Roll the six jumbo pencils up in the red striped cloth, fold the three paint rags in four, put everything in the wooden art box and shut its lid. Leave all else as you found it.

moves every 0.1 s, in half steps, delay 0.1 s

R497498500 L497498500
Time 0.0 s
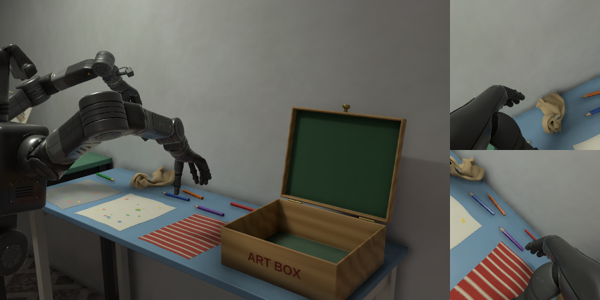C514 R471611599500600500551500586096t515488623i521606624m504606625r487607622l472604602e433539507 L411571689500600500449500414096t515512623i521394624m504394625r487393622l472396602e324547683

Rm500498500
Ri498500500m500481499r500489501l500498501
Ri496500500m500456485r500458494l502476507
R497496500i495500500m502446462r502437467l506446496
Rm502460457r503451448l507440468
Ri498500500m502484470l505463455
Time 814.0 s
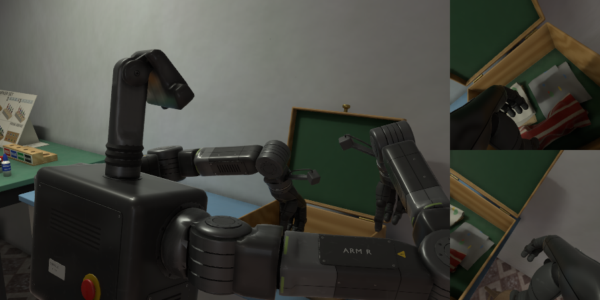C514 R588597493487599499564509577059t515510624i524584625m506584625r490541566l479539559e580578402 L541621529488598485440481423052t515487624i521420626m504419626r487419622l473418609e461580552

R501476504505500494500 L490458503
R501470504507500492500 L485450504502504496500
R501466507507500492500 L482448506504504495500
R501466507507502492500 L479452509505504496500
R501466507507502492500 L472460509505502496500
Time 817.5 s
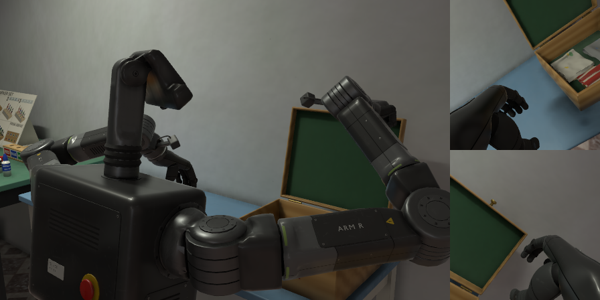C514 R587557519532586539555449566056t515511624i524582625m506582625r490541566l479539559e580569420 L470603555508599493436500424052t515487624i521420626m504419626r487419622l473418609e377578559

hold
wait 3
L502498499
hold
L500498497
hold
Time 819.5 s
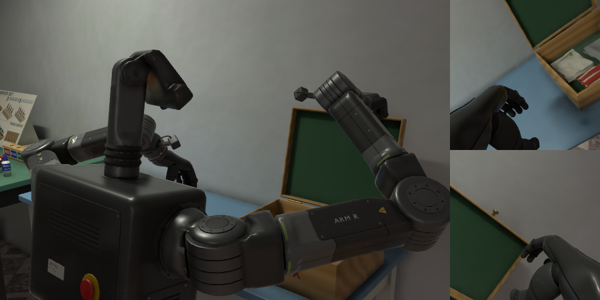C514 R585553530534585541554447565056t515511624i524582625m506582625r490541566l479539559e578567430 L471604555508599493436500423052t515487624i521420626m504419626r487419622l473418609e377578559

R494488528503500498500
R492486529503500498500
R492486529503500498500
R493486531503500498500i500501500m500501500e491488525
R493486531505500496500
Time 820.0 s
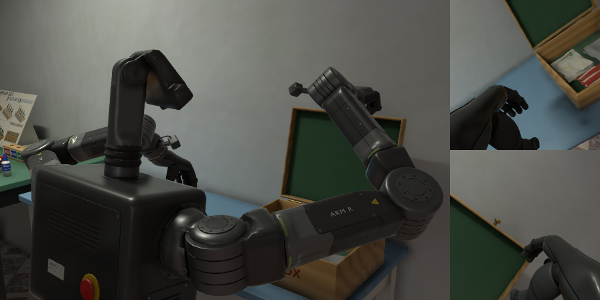C514 R583550538536583543553444564056t515511624i524582625m506582625r490541566l479539559e576565439 L471604555508599493436500423052t515487624i521420626m504419626r487419622l473418609e377578559

R494486528
R494488528503500498500
R494488528503500498500 L500498497
R493488531503500498500
R494486528503500498500t500499500
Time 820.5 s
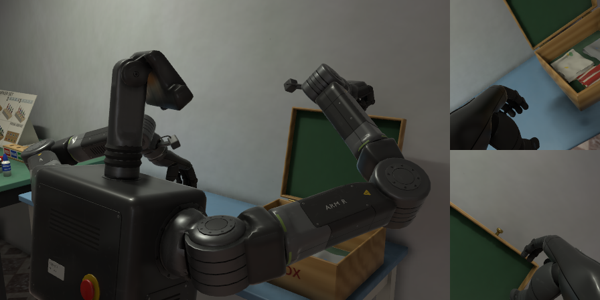C514 R582548546537581545552442562057t515511624i524583625m506583625r490541566l479539559e574563444 L471603555508599493436500423052t515487624i521420626m504419626r487419622l473418609e377578559

R494486528503500498500
R494486528503500498500
R495490529503500498500
R498492530503500498500
R502492529
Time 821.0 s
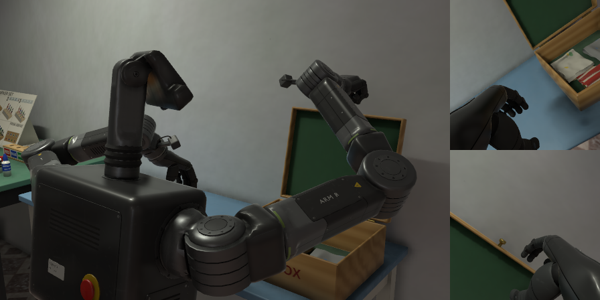C514 R581545555539579547551439561058t515510624i524583625m506583625r490541566l479539559e569561452 L471604555508599493436500423052t515487624i521420626m504419626r487419622l473418609e377578559

R503492530
R505494529
R506496531
R506496531
R508496529i500501500m500501500
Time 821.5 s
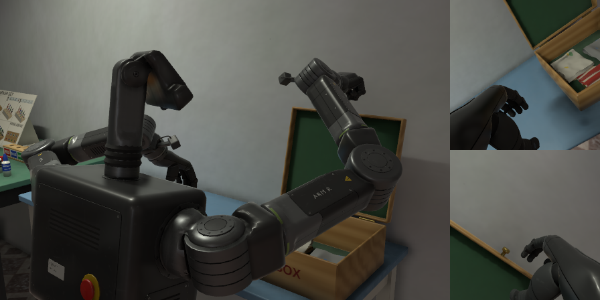C514 R582544562539579547551439561058t515510624i524583625m506583625r490541566l479539559e566560457 L471604555508599493436500423052t515487624i521420626m504419626r487419622l473418609e377578559

R508496529
R508496529e480488523
R508496529
R507496528t500499500
R508498529
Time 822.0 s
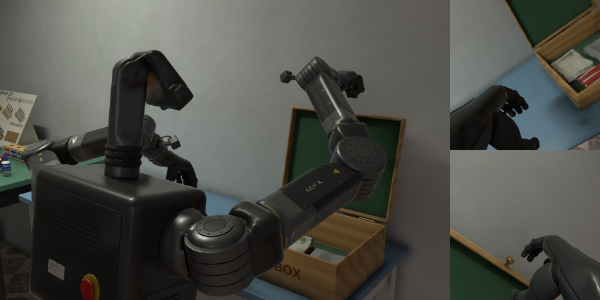C514 R584543572539579547551439561059t515510624i524584625m506584625r490541566l479539559e560557465 L471604555508599493436500423052t515487624i521420626m504419626r487419622l473418609e377578559

R506498531
R507500528
R504504522
R507510515498500501500
R506518511495500504500
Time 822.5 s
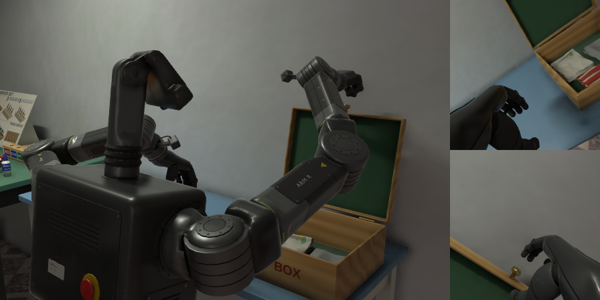C514 R585544579539579547551439561059t515510624i524584625m506584625r490541566l479539559e555556470 L471604555508599493436500423052t515487624i521420626m504419626r487419622l473418609e377578559

R506522508494500505500
R504528505492500506500
R503530500493500508500
R500530497492500509500
R498530494492500509500
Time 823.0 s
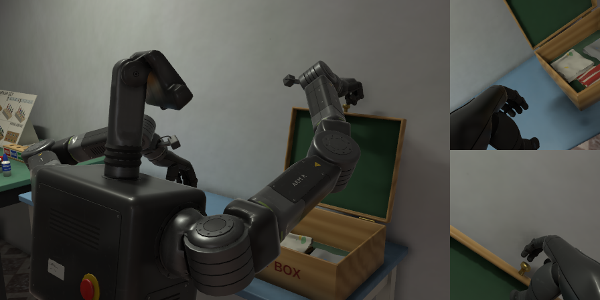C514 R586551581536583542553445564059t515510624i524584625m506584625r490541566l479539559e552557473 L471604555508599493436500423052t515487624i521420626m504419626r487419622l473418609e377578559

R497530492491500507500t500501500i500499500
R497528492491500507500
R497524492491500507500
R497516492494500505500
R498514494495500504500r500499500
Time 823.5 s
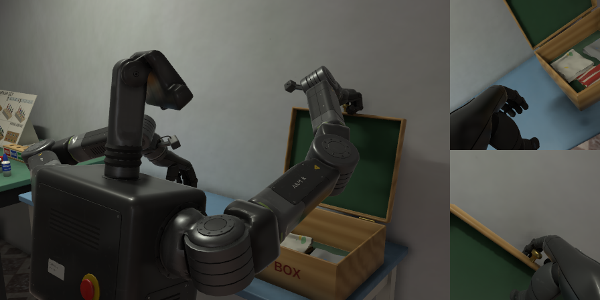C514 R585558580530589536557454568058t515510624i524583625m506584625r490541566l479539559e552559474 L471604555508599493436500423052t515487624i521420626m504419626r487419622l473418609e377578559

R503514498
hold
hold
R501512494501502504500
R500512490499502506500t500502500m500498500
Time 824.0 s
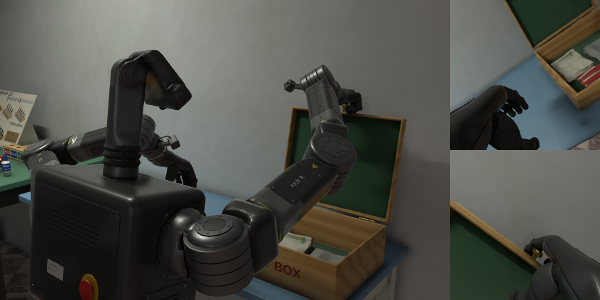C514 R584558580529589534557455569059t515510624i524584625m506584625r490541566l479539559e551559474 L470604555508599493436500423052t515487624i521420626m504419626r487419622l473418609e377578559

R496508485498502507500t500506500i499497500m500497500
R492504481498500507500t501512499i499493500m500495499r500500497l500500498
R491502479498500507500t501517498i499490500m500493499
R491502479r500500497l501500497
R490500477498502504500t499492501i500498501m500501501r500500502l500500502e513498487
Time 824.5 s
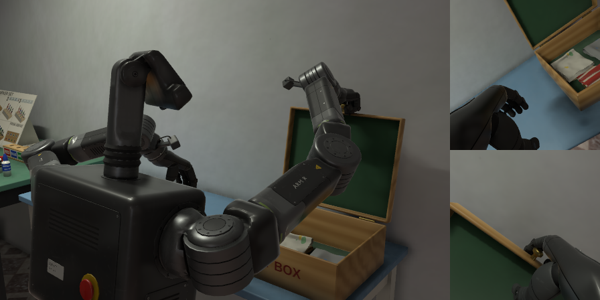C514 R582558577526591532558459570039t516525623i524580625m506577624r490541563l479540557e553558472 L471604555508599493436500423052t515487624i521420626m504419626r487419622l473418609e377578559

R490500477t499488502i500499501r500500503l500500502e515498483
R489500476t499489501i499499500m500502501r500500503
R489500476t500497500i499496500r500499503l500500501
R489500476i499496500m500499500
R490500477t500501500i499498500r500500501
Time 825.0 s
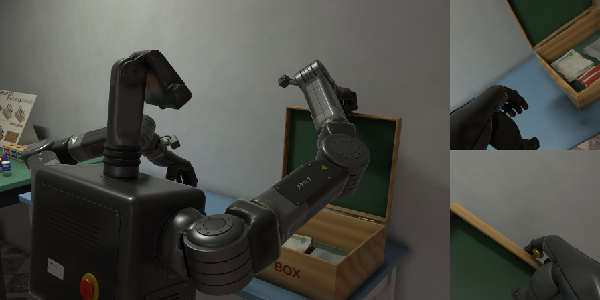C514 R578557573525591532559460570049t515515624i524580626m506579626r490540566l479539559e556558469 L471604555508599493436500423052t515487624i521420626m504419626r487419622l473418609e377578559

R490500477t500506499i499497499m500497499r500501499
R490500477t501512498i499495499m500495498r500500497l500500498
R489498476t501517497i499492499m500492498r500500497l501500497
R487498477t501512498i499494500m500495499r500500497
R486498478t499491502i500501501m500502502r500500502l500500502
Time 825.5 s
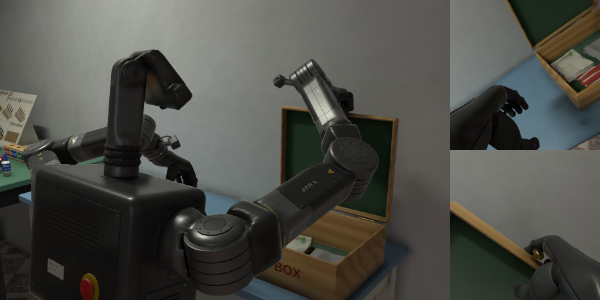C514 R575556568525592531559460570033t516527623i523575625m506573624r490540564l479539558e559559466 L471604555508599493436500423052t515487624i521420626m504419626r487419622l473418609e377578559

R484498479t499487503i501503501m500504502l500500502
R486498478502500499500r500500503
R486498478t500497500m501500500r499500502l500500501
R484498479i500499500m500499500r500500501
R484498479t500501500i500498500
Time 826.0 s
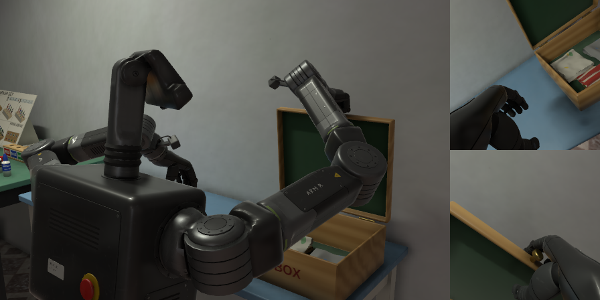C514 R571556563526591532559459569041t515519625i524575626m506575625r490540567l479539559e562560463 L471604555508599493436500424052t515487624i521420626m504419626r487419622l473418609e377578559

R484498479r500500499
R486500478
R486500478502500499500t500501500m500499500
R486500478503500498500t500501500i500499500
R484500479503500498500
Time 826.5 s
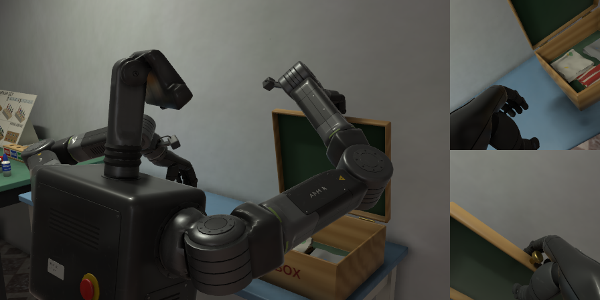C514 R568557559526591532559458569039t515520625i524573626m506574625r490540566l478539559e564561460 L471604555508599493436500423052t515487624i521420626m504419626r487419622l473418609e377578559

R484502479503500498500t500501500e509498485
R484504479503500498500m500499500e509498485
R486502478e509504488
R486504478503500498500
R487502480503500498500
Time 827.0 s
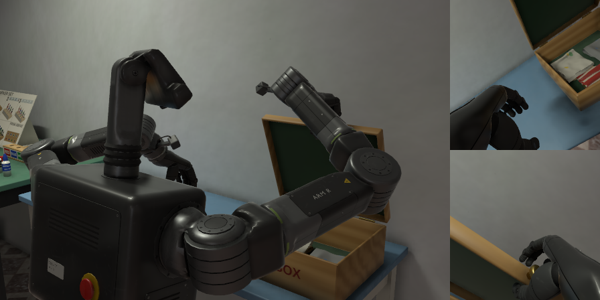C514 R564558554528589535558455568037t515521625i524573626m506572625r490540566l478539559e567562457 L471604555508599493436500423052t515487624i521420626m504419626r487419622l473418609e377578559

R485502481
R486502483502500499500t500501500i500499500
R490502487502500499500
R494500489502500499500t500502500
hold
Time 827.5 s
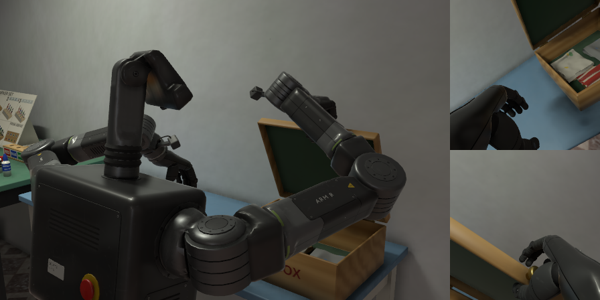C514 R560559550530588537557452567036t515521625i524572625m506572625r490540566l478539559e568564455 L471604555508599493436500423052t515487624i521420626m504419626r487419622l473418609e377578559

hold
Rt500501499
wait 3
Rt499500500
R501496494
hold
Rt500500501
hold
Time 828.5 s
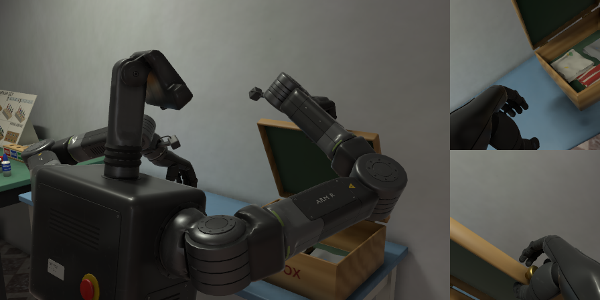C514 R560559550530588537557452567035t515522624i524572625m506572625r490540566l478539559e568564455 L471604555508599493436500423052t515487624i521420626m504419626r487419622l473418609e377578559

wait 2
R498502494502500499500
R493504488
R488506481503500498500
R483506478505500496500
R482510476506500495500
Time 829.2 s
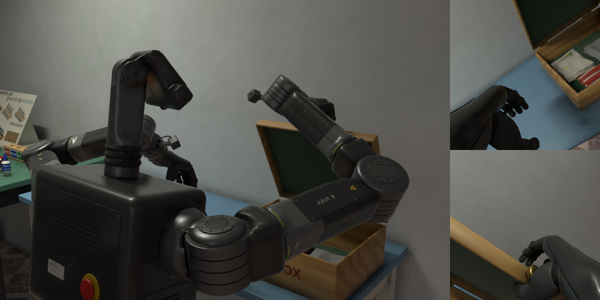C514 R559560548531587538556450566035t515522625i524572625m506572625r490540566l478539559e570565453 L471604555508599493436500423052t515487624i521420626m504419626r487419622l473418609e377578559

R482510476505500494500t500501499
R482510476504500495500
R482508476504500495500
R482510476505498496500e506504488
R483510475505498496500
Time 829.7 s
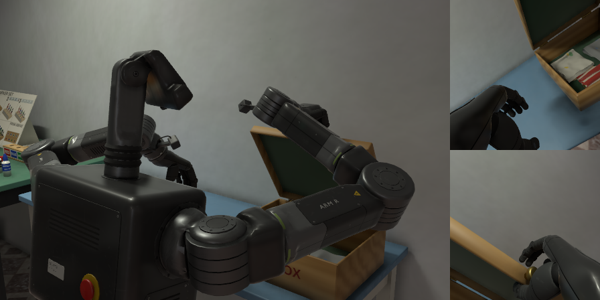C514 R554562542535583542554445564035t515522624i524572625m506572625r490540566l478539559e571568450 L471604555508599493436500423052t515487624i521420626m504419626r487419622l473418609e377578559

R484512477505500496500
R483514478505500496500t501500500
R484514479505500496500
R484514479505500496500
R486514478505500496500
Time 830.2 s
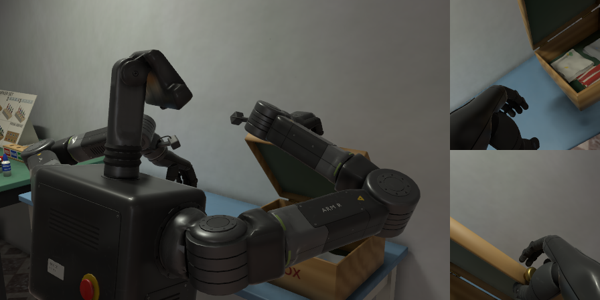C514 R550566538538581546552441562036t515521624i524572625m506572625r490540566l478539559e572570448 L471604555508599493436500423052t515487624i521420626m504419626r487419622l473418609e377578559

R484516477505500496500
R484516479505500496500
R484518479504500495500t499501501
R485518481505500496500
R485518481506500495500e502506493
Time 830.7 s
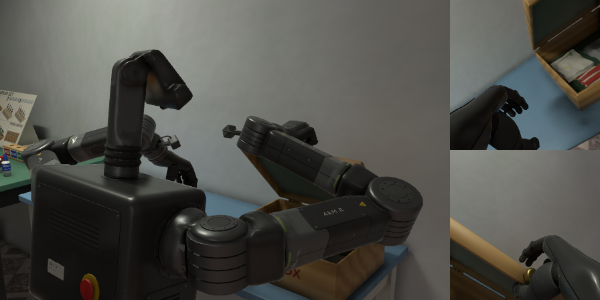C514 R547570534541577549549436559036t516521624i524572625m506572625r490540566l478539559e573573447 L471604555508599493436500423052t515487624i521420626m504419626r487419622l473418609e377578559

R487520480506500495500
R487518480506500495500
R488520481505500496500t500502499
R486520483504500495500
R488522484505502494500
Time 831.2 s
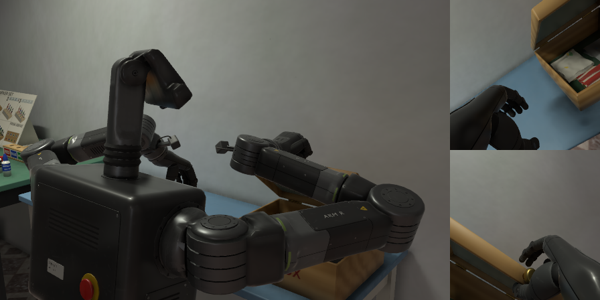C514 R543576529544572553546431556035t515522625i524572625m506572625r490540566l478539559e574577445 L471604555508599493436500423052t515487624i521420626m504419626r487419622l473418609e377578559

R486522483506500495500
R488522484506500495500
R489522483506500495500
R489522483506500495500
R489522483506500495500
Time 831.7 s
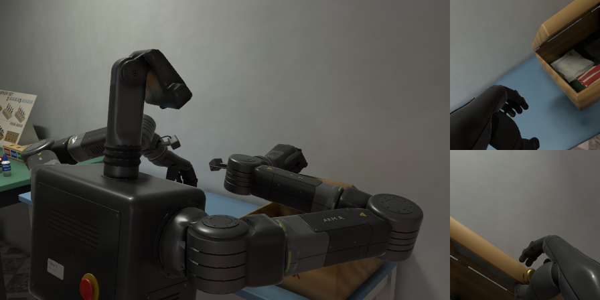C514 R540581526547568557543426552035t515522624i524572625m506572625r490540566l478539559e574580445 L471604555508599493436500423052t515487624i521420626m504419626r487419622l473418609e377578559

R489524486508500494500e498512501
R489524486508500494500
R489524486506500495500
R492524486506500495500
R492526486505500494500
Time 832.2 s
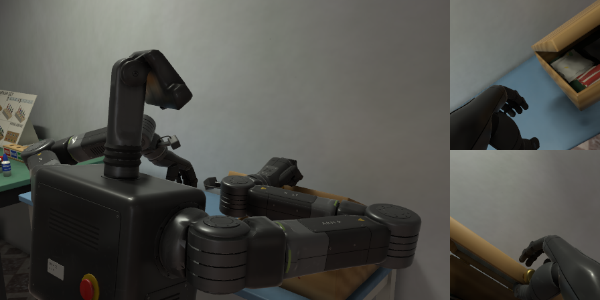C514 R538588523550561561539421547035t515522624i524572625m506572625r490540566l478539559e574585445 L471604555508599493436500423052t515487624i521420626m504419626r487419622l473418609e377578559

R492526486506500495500
R491526489506500495500
R491526489506500495500
R491526489508500494500
R493526488508500494500
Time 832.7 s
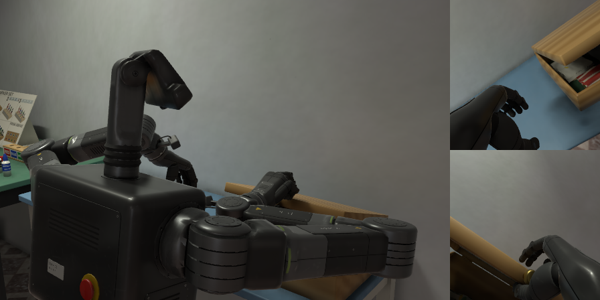C514 R536595520553555564535417543035t515522624i524572625m506572625r490540566l478539559e573591445 L471604555508599493436500423052t515487624i521420626m504419626r487419622l473418609e377578559

R494526489508500494500e494534495
R494526489506500495500e492540493
R493526491506500495500e491540492
R494528492507500492500e493538491
R495528491508500494500e491536489
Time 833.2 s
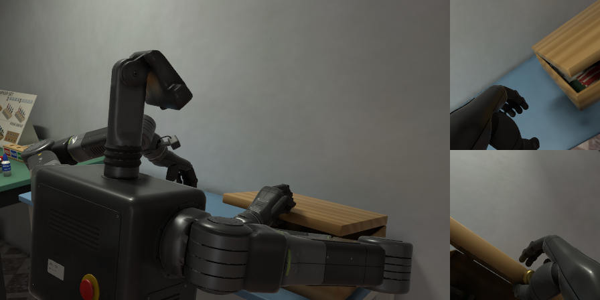C514 R534601519556549567532413538035t515522624i524572625m506572625r490540566l478539559e572598444 L471604555508599493436500423052t515487624i521420626m504419626r487419622l473418609e377578559

R497528492506500495500t501502500e492538486
R497524492506500495500e492534486
R497522492506500495500e492532486
R498516494505500496500e493528488
R498510497503500498500e493522488
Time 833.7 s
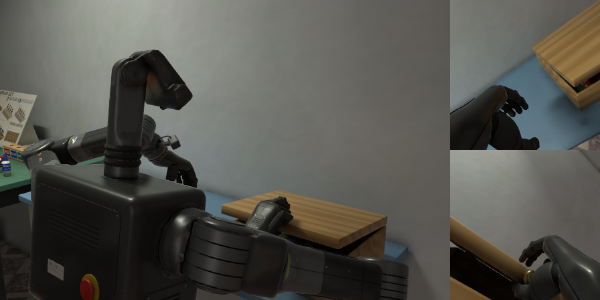C514 R533608517558542570527409532035t515522624i524572625m506572625r490540566l478539559e569608440 L471604555508599493436500423052t515487624i521420626m504419626r487419622l473418609e377578559

Re495512494
hold
R500498497t500501500
hold
hold
R498496497502500499500
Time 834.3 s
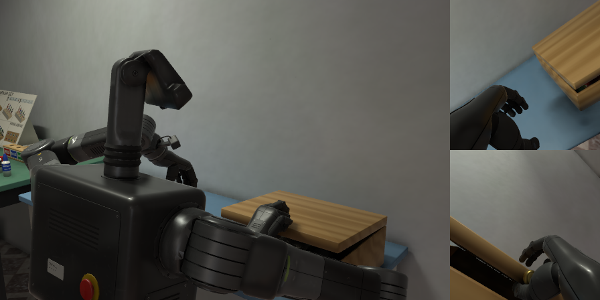C514 R533609517558541570526409531035t515522625i524572625m506572625r490540566l478539559e569610439 L471604555508599493436500423052t515487624i521420626m504419626r487419622l473418609e377578559

R495498496e494514499
R492498493503500498500e491522495
R493498491e491524492
R491496489t500501499e491520492
R491498489e491520492
